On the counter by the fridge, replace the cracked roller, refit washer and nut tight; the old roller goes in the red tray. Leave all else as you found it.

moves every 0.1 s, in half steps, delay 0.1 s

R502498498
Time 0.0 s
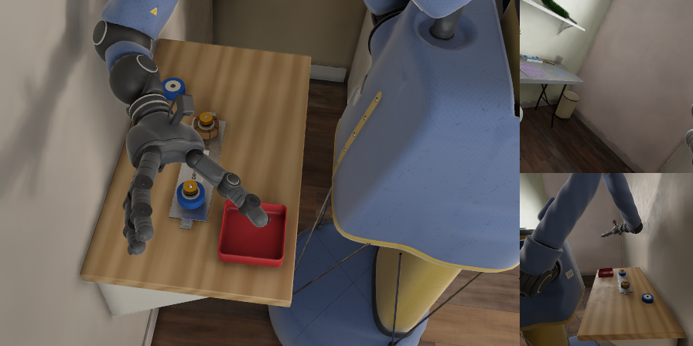C554 R490649340543507410419458458152t500408677i515590678m485590678e507573481

B496502500
B485508500
B472516500
B461523500
B453526500
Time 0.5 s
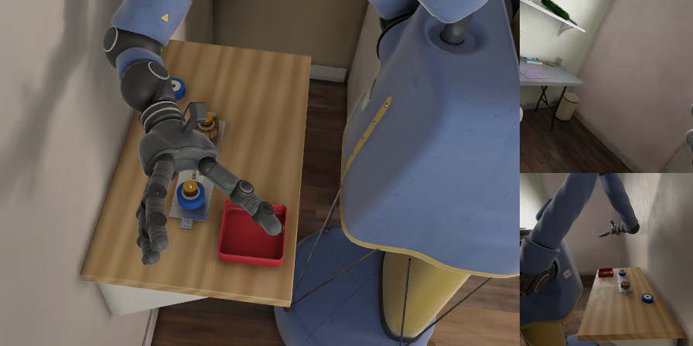C554 R495649336544506410419459458152t500408677i515590678m485590678e513573476

B451527500
B456525500
B465520500
B478513500
hold
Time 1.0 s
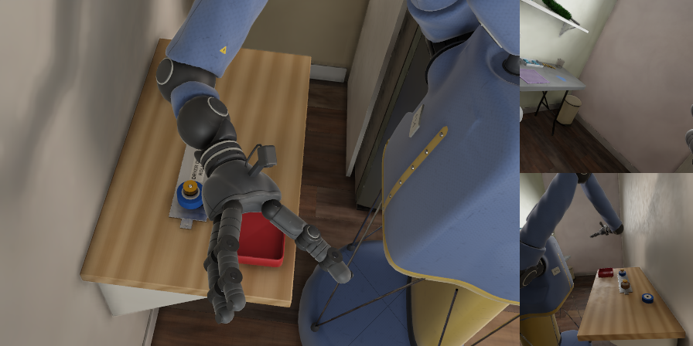C554 R518649318543507410419458458152t500408677i515590678m485590678e533573461

hold
hold
hold
hold
hold
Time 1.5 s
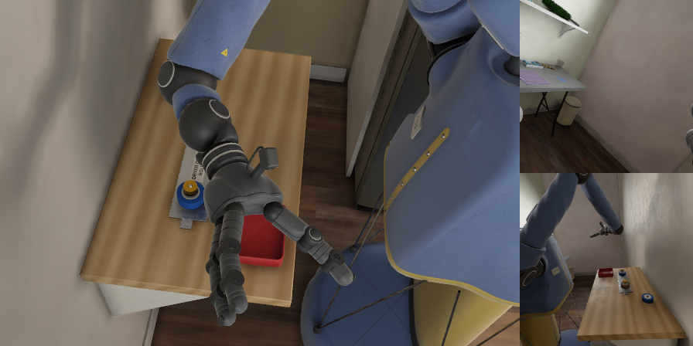C554 R518649318543507410419458458152t500408677i515590678m485590678e535573459

hold
hold
hold
R504498499
hold
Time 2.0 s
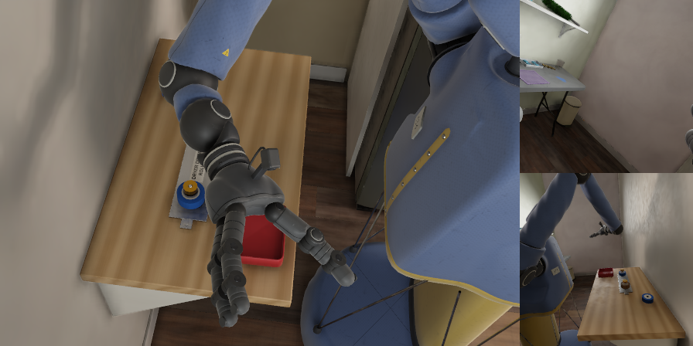C554 R518649318543507410419458458152t500408677i515590678m485590678e535573459

hold
hold
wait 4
R501500504504500499500t500506500i500494500m500494500e494502513
R498502512509502495500t500512500i500488500m500488500e494500531
R497504526515504492500t500511500i500489500m500489500e497496552
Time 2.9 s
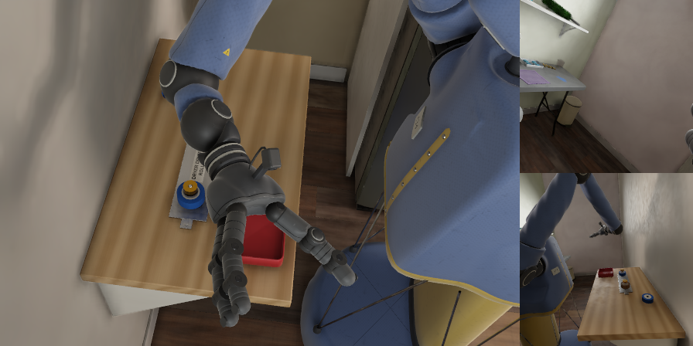C554 R519649318543507410419459458152t500408677i515590678m485590678e535573460

R493506537523506491500t500510499i500490499m500490499e501492571
R492510547530508488500t500507499i500497499m500497499e502492587
R491510553532510486500i500496500m500496500e505496598
R491512555534510484500t500499501i500496501m500496501e507498598
R489512555534512486500t500513503i500485502m500485502e517492581
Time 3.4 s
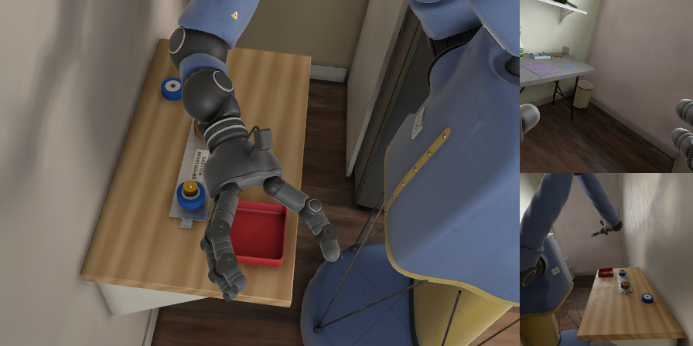C554 R516652329539521411413477456127t500425676i515575678m485575678e536571480

R489512553534514486500t500500501i500498500m500498500e522490576
R491512551534516486500t500513501i500491501m500491501e520498579
R489512551532518486500t500494498i500507499m500507499e520498573
R489512553532518488500e523496566
R489512551532520488500e528494558
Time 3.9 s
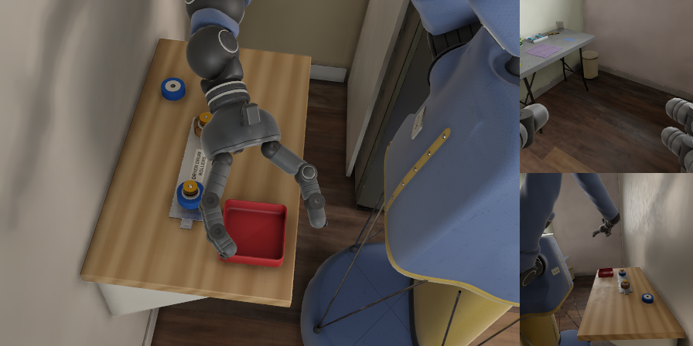C554 R513656344532542415406503466111t500433678i515566679m485566679e541570501

R491512551532522488500t500497499i500503499m500503499e527496554
R489514551530522490500e528494550
R489512553530524490500e526496546
R489514553530526490500e529496542
R491512551527526492500e534490529
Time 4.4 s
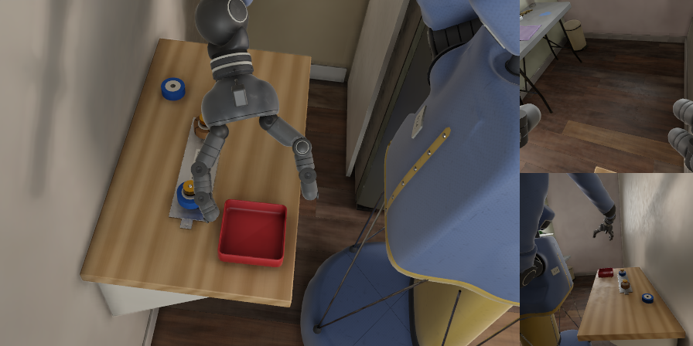C554 R509661359522560423403521488125t500426676i515573678m485573678e548569516

R489512551527526494500e530492528
R489514551527528494500e527494528
R489514551525530493500e520500531
R489514551523530493500e525496524
R489512551523530495500e528492516
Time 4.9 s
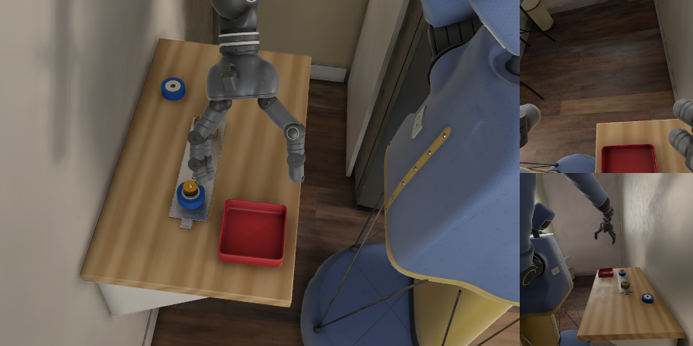C554 R505665374509575435406528519125t500426676i515573678m485573678e555568525

R491514551523532497500e522496517
R491514551523532497500e525492511
R489514553521534497500e521494511
R489514551520534499500e515496512
R489516551518534500500e515494506
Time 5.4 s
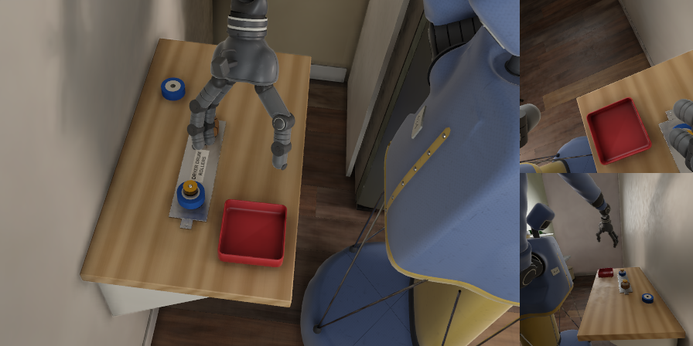C554 R502669390496586449418526550125t500426676i515573678m485573678e562567529

R489516549518534502500e511498508
R489514549516536502500e509498505
R489514551516536504500e518490498
R489514551513536506500e512492500
R491516551513536506500e501502504
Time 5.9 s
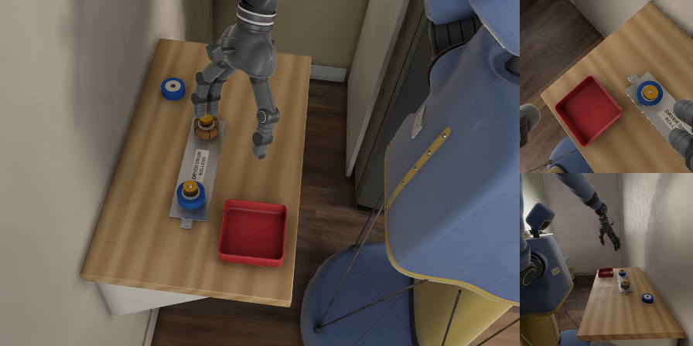C554 R498673403483591463436519575125t500425676i515573678m485573678e565566531

R489516551511536506500e504498499
R489518551511536508500e507494495
R491516549511536510500e492502499
R491516549509536511500e492504499
R487516551508536513500
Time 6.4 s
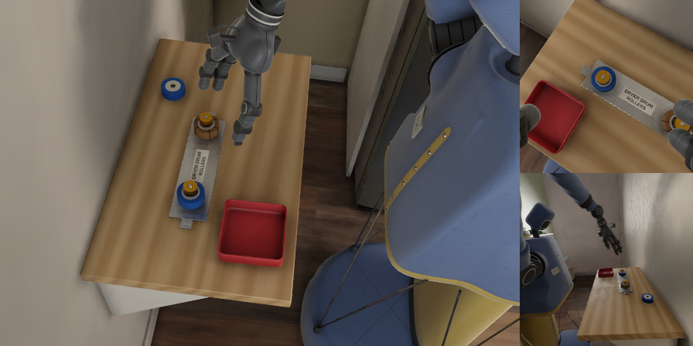C554 R495678420467593482467507594125t500425676i515573678m485573678e566565532

R490514547507532511500
R493512537505528511500e495500493
R497508526505520509500e482510502
R496506516503514506500e479512505
R499502508e487508504
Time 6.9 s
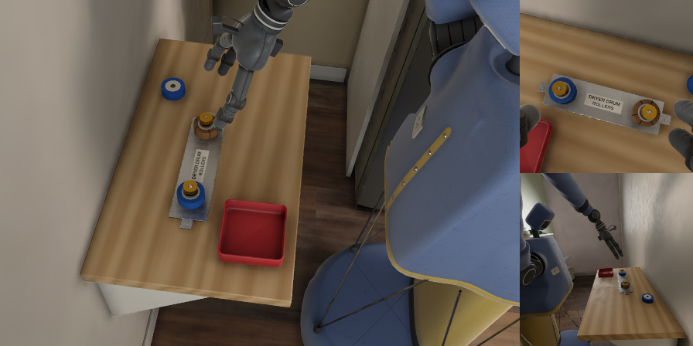C554 R492682432456590496492501600125t500425676i515573678m485573678e565565531

hold
hold
R503498496
hold
hold
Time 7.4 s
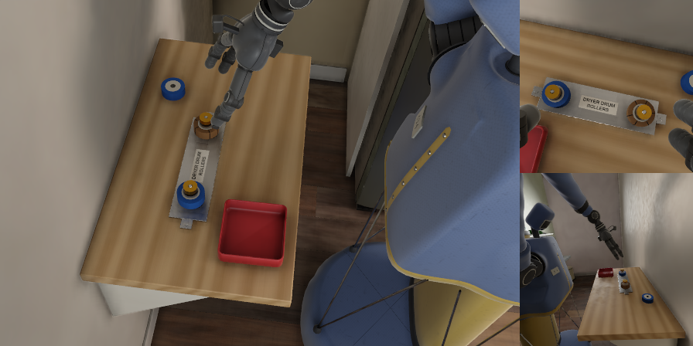C554 R492682433455589498496500600125t500425676i515573678m485573678e564566531

R503498496
R503496494
hold
hold
hold
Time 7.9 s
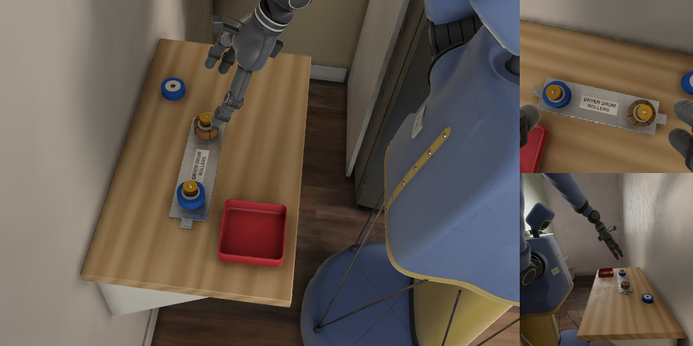C554 R492682433455589498496500600125t500425676i515573678m485573678e564566531

R502502500498504500500t500511500i500491500m500491500
R500504502496510497500t500514500i500488500m500488500
R497510504493516495500i500488500m500488500
R497514506489522492500i500488500m500488500
R495520509487528490500t500503500i500488500m500488500
R494522513487534488500t500503500i500488500m500488500
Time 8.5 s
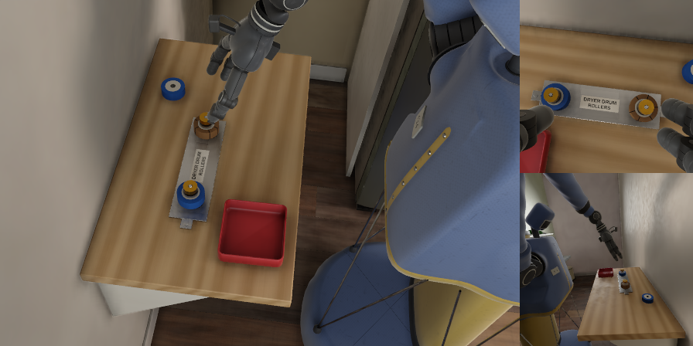C554 R491684434457590498504504600100t500438676i515561678m485561678e562568532

R494522513487534488500t500506500i500488496m500488496e480520513
R496522512487534488500t500508500i500488491m500488491e482520516
R496522512487536490500t500509500i500487485m500487485e478520515
R494522513489536490500t500510497i500488486m500488486e476522515
R492522513489536488500t500512490i500489491m500489491e476524515
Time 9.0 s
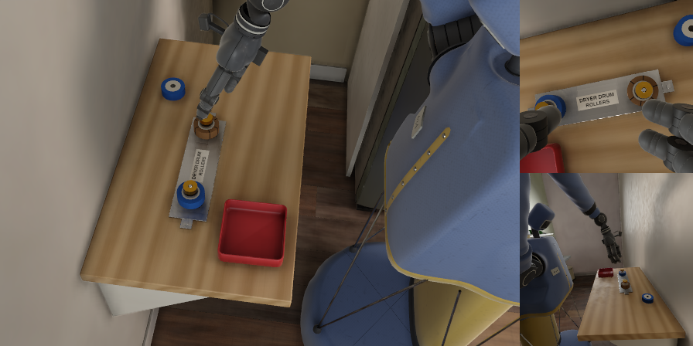C554 R489691438466594498535514592074t500446677i515542672m485542672e556573535

R492522513489536488500t500512486i500497496m500497496e478524515
R494522513491536489500t500512486i500497499m500497499
R496524514491536489500t500510490i500498499m500498499
R494522511491536491500t500507496i500499500m500499500
R494522513493536489500t500501504i500494498m500494498
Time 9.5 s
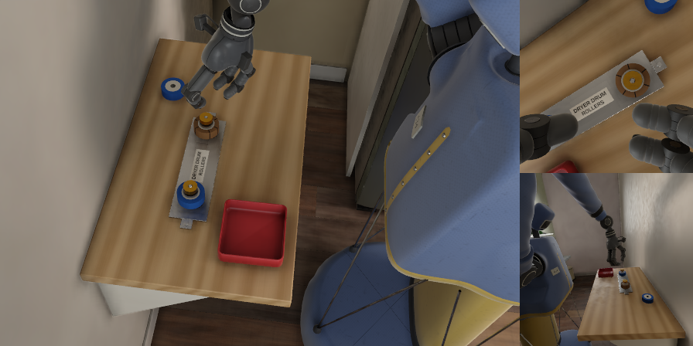C554 R488697442475597499565517574044t500464661i515531660m485531660e550578538

R494522513495536489500t500494505i500499500m500499500e479520507
R494524511495536489500t500499499e481520508
R494522511495536491500t500502496e480522511
R494522513495536489500e478524513
R494522513495538489500t500503498e478524511
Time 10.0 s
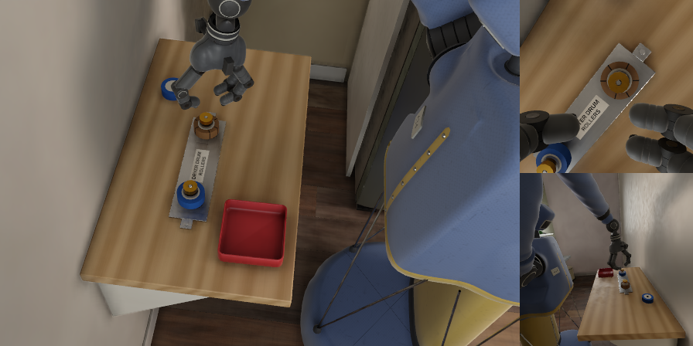C554 R486705447485599500589513543039t500467660i515528660m485528660e544584540

R492524513497538490500t500502500
R492522513497538490500
R494522513499536490500t500501500
R494520511499532492500
R497518508501528492500
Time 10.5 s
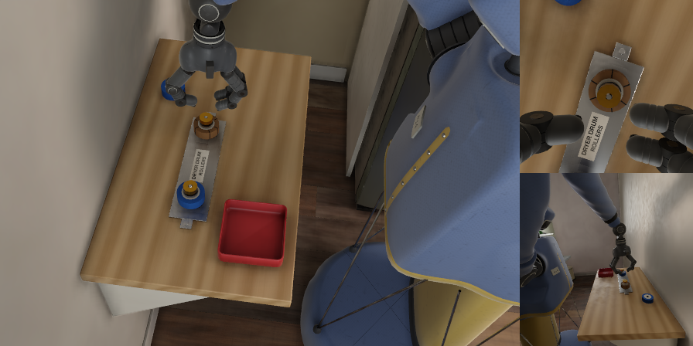C554 R484711451495600500599505510036t500470659i515528660m485528660e539590543

R499512506501522494500
R499506504501514496500
hold
R500498498500502500500
hold
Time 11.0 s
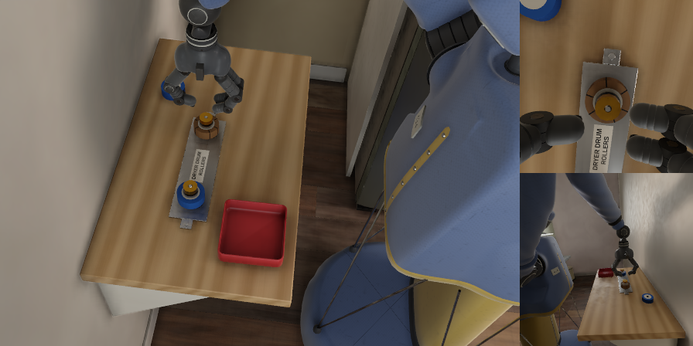C554 R483715453500600500600500493036t500470658i515528660m485528660e536593543

hold
R502508498e498502500
R502518498
R502530498
R502536498
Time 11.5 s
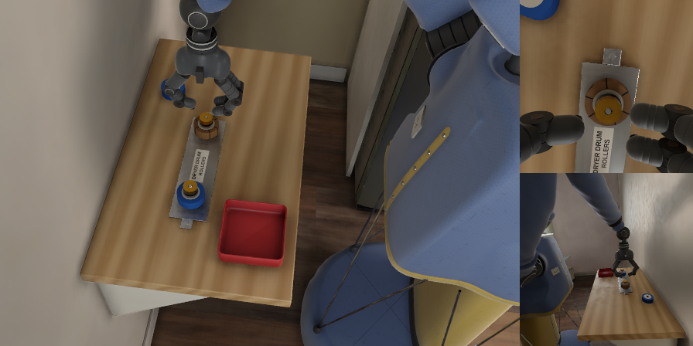C554 R483718453500600500600500493036t500470658i515528660m485528660e535594543

R502536498
R502530498
R502524498
R502518498
R503510496
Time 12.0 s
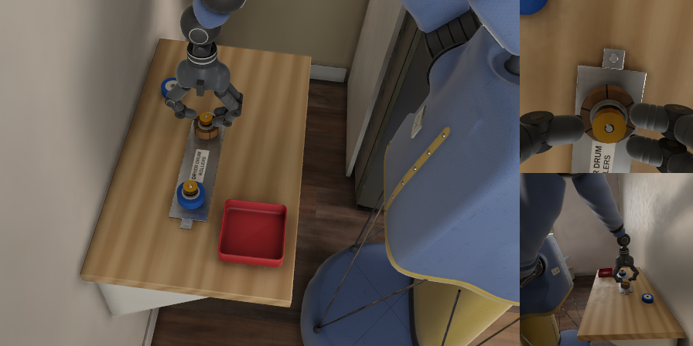C554 R483726453500600500600500493036t500470658i515528660m485528660e531599543

hold
hold
Rt500504500i500496500m500496500
Rt500512500i500488500m500488500
hold
Rt500509500i500490500m500490500
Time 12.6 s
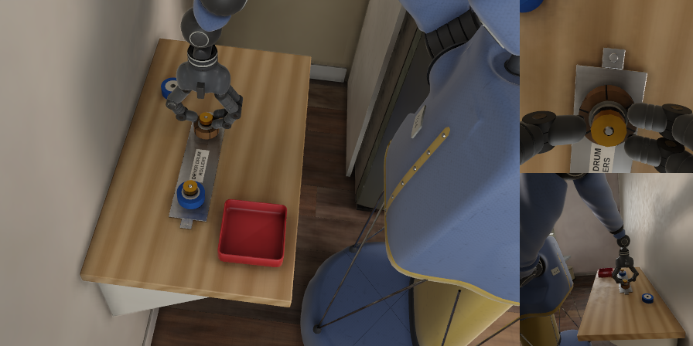C554 R483727453500600500600500493028t500474659i515525660m485525660e530600543

R502498498t500496499i500499499m500500499
Rt500505495i500493496m500493496
Rt500515489i500485491m500486491
Rt500522486i500481489m500481489
hold
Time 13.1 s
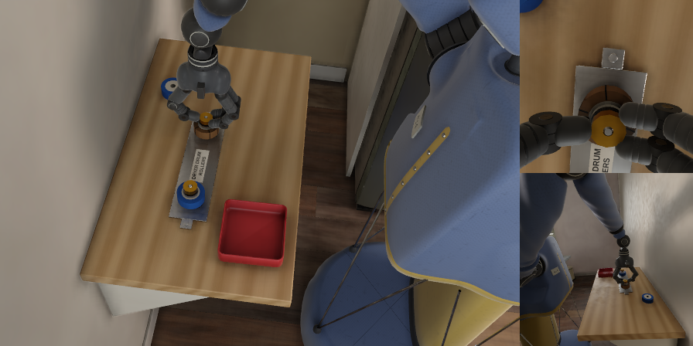C554 R483728453500600500600500493020t500477658i515520660m485519660e530600543

Rt500522488i500480490m500481491
hold
hold
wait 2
Rt500519489i500482491m500483491
R502494498
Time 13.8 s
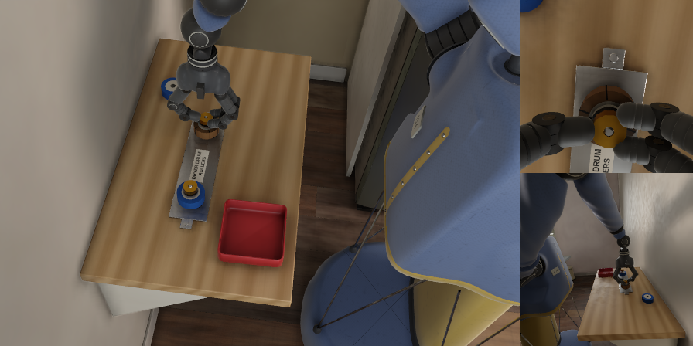C554 R483728453500600500600500493015t500479657i515517659m485517659e530600543

Rt500518489i500483491
R502494500m500484491
Rt500518490i500484492m500484492
Rt500517490
hold
R502494498500478500500e504492497
R502494498500440500500t500517491m500485492
R502494498500412502500t500516491i500485492e509484491
R502494498500402502500m500486492
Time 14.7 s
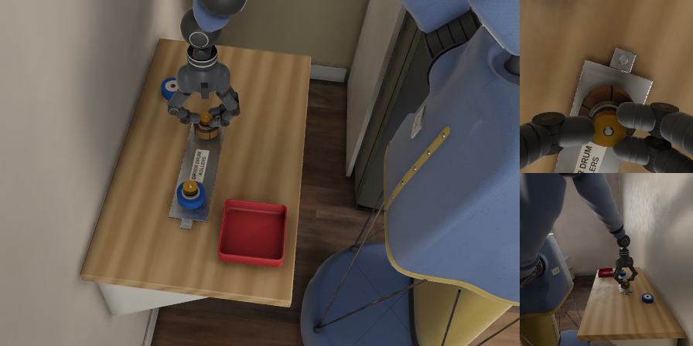C554 R483728453500600500598500520015t500479657i515517660m485517660e530598542

R502494498500400500500e508484489
R502496498500402500500
R502496498500402500500e509484491
R502494498500400500500
R502494498500402500500e510484489
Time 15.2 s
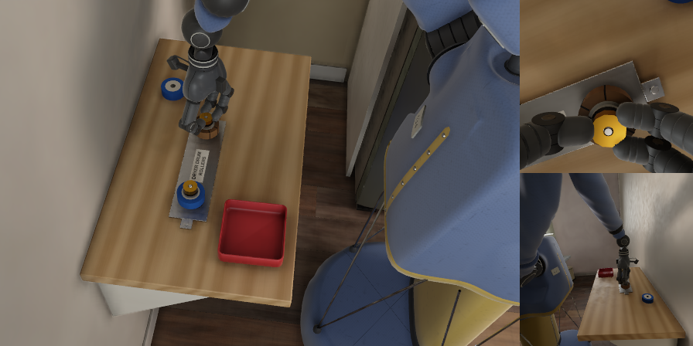C554 R483727452500600500545500590015t500479658i515517660m485517659e533593539

R502496498500402500500
R502496498500400500500e509484491
R502494498500400500500
R502494498500402500500e512482489
R502496498498402500500t500514492i500486493m500487493
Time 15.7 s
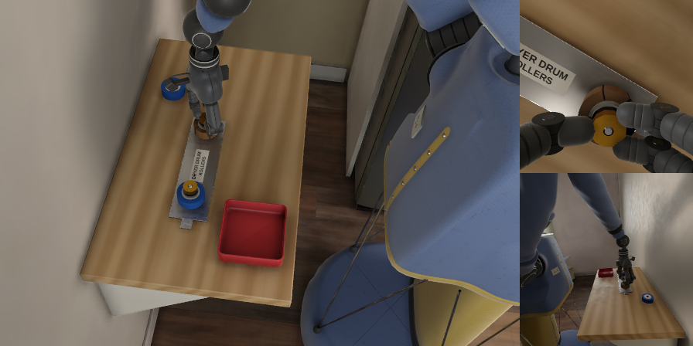C554 R484727452500600501457499590015t500479657i515517660m485517659e535589535

R502494498500402500500t500507497i500494497m500494497e512482489
R502494500500402500500t500499500i500500501m500500501
R504496499500420500500t500498500i500502500m500502500e510484487
R502496498500458500500t500498500i500503500m500503500
Rt500497499i500503499m500504499
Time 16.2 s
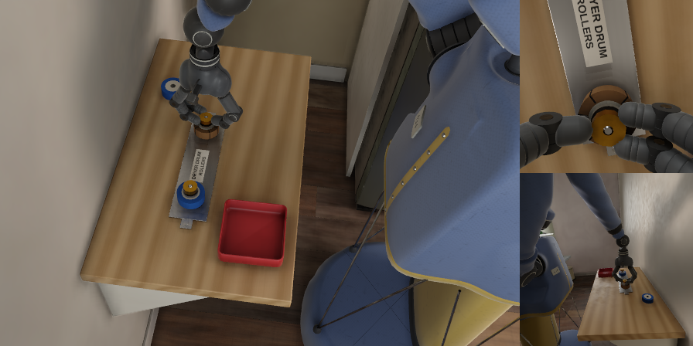C554 R484727453500600500405500532020t500477658i515520661m485519660e538584532

R502498498t500493500i500507499m500508499
R502498498500500500500t500494500i500507499m500509499
Rt500497501i500505500m500506500
Rm500502501
hold
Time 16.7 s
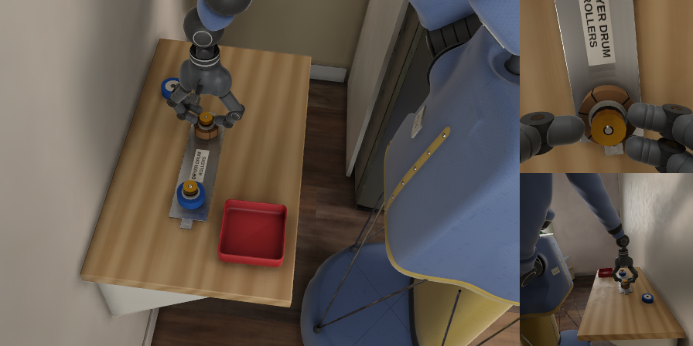C554 R484727453500600500405500530034t500471658i515527660m485528660e538583532

Rt500501500
R502500498
hold
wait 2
R503496496500540500500e477540533
R501496496500580500500
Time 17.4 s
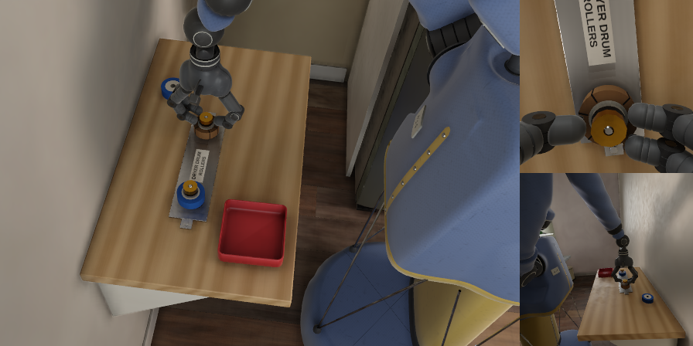C554 R484727453500600500405500530033t500472658i515527660m485527660e538583532

R500500498500596500500
R501498496502596500500
R501498494502598500500
R501498496500598500500e490522513
R500498498500598500500
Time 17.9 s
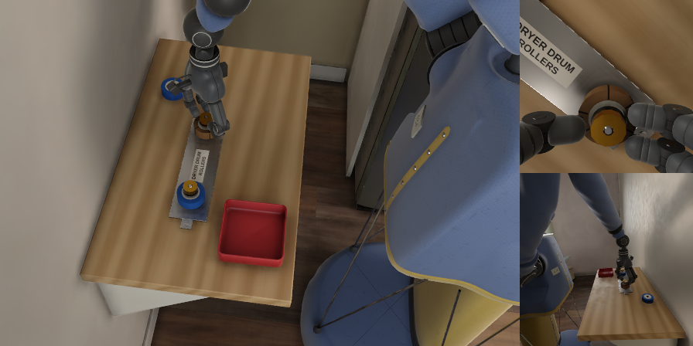C554 R484727452500600500457499590033t500472658i515527660m485527660e533592538

R500496498500598500500e490520513
R500498498500596500500
R500498498500596500500e490520513
R500498498500598500500
R500496498500598500500e492518511
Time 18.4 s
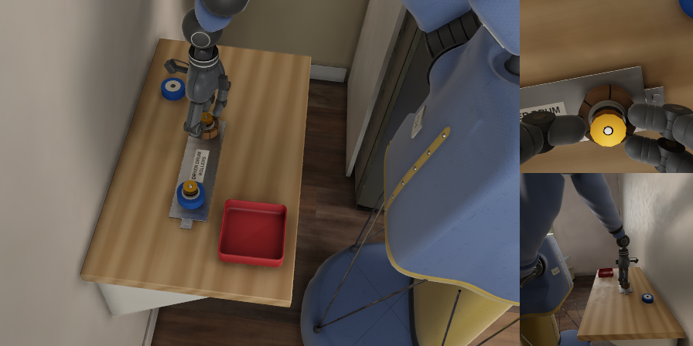C554 R483727453500600500544500590033t500472658i515527660m485527660e531597542

R500498498500596500500
R500498500502596500500
R500498500502598500500e490520511
R500498500500598500500
R502498498500598500500e494518513
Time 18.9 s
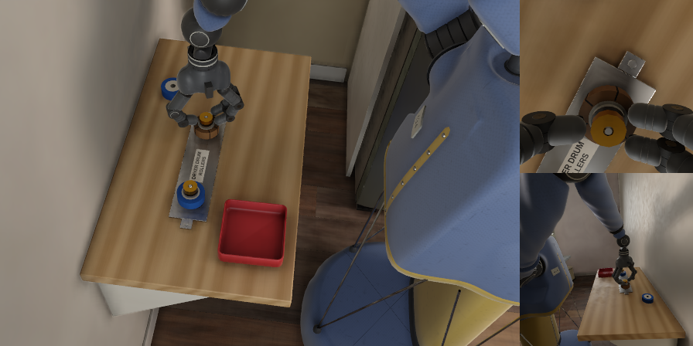C554 R483727453500600500598500522033t500472658i515527660m485527660e529602544

R502498498500596500500
R504498499500596500500e493516509
R504498501500596500500e499504504
R502498498500594500500e502498500
R502498498500594500500
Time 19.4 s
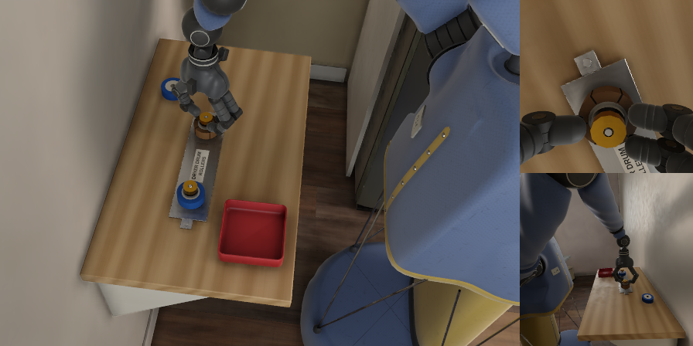C554 R483727453500600500578500438033t500472658i515527660m485527660e528604547

R502498498500596500500
R502498498500596500500e493518509
R504498499500598500500
R504496499500598500500e495516507
R504496499500598500500
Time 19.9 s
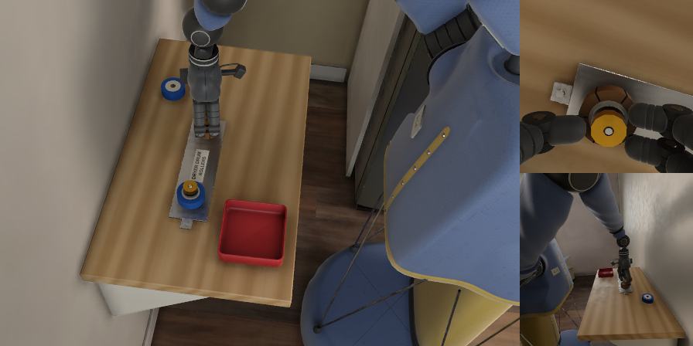C554 R483727453500600500502500400033t500472658i515527660m485527660e527607548

R503496496500596500500e493516507
R503500496500596500500
R503500496500598500500e491518507
R503498496500598500500
R503496496500596500500t500501500i500499500m500498500e495514505
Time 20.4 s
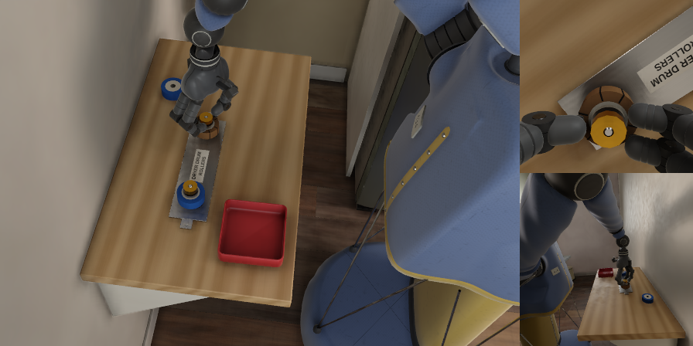C554 R484728453500600500423500437033t500472658i515527660m485527660e525611550

R503498496500570500500t500510500i500490500m500490500
R503498496500532500500t500512500i500488500m500488500
Rm500493500
Rt500500498i500500499m500499498
R500498498500472500500t500509492i500493494m500492493
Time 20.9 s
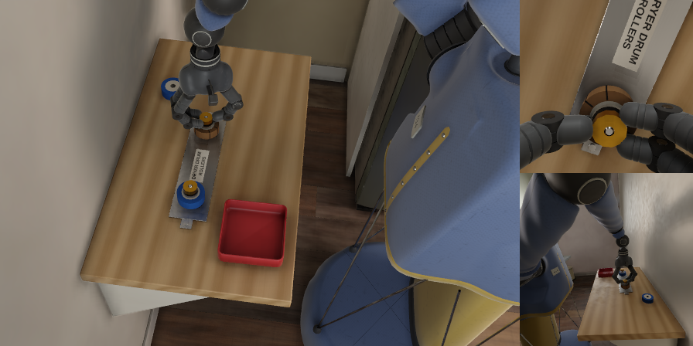C554 R484727453500600500402500482020t500478659i515520661m485520661e524613550

R500500500500432500500t500518487i500485490m500484490e504494501
R502498500500408500500t500521486i500483490m500483490
R500494498500402500500t500522487i500482491m500482492e506488497
R500494498500400500500t500521488i500482492
R500494498502400500500e507484493
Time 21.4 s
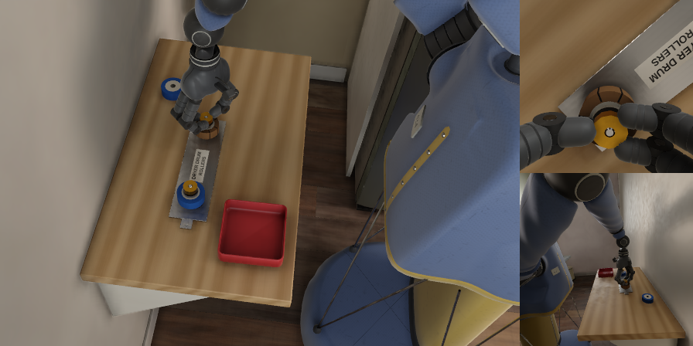C554 R484728453500600500428500430015t500480656i515518658m485517658e525611550

R500494498502402500500
R501494496500402500500e507486495
R500496498500402500500
R501496496500402500500t500520488i500484492m500484492e505486493
R501496496500402500500
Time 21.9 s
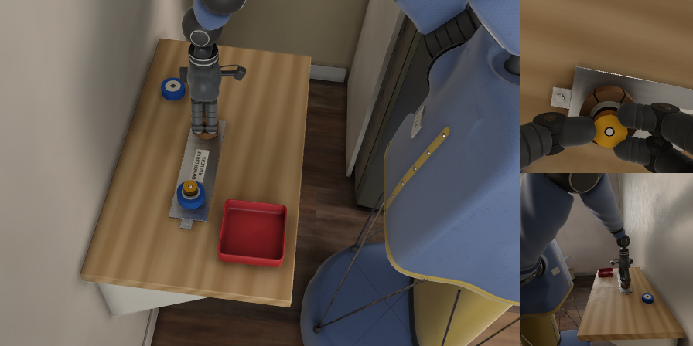C554 R483728453500600500511500401015t500480657i515518659m485517659e527607548

R503496496500402500500t500519489i500485493m500485493e507484493
R503496496500400500500
R503496496502402502500
R503496496502402502500t500518489e507484491
R503496496500402500500
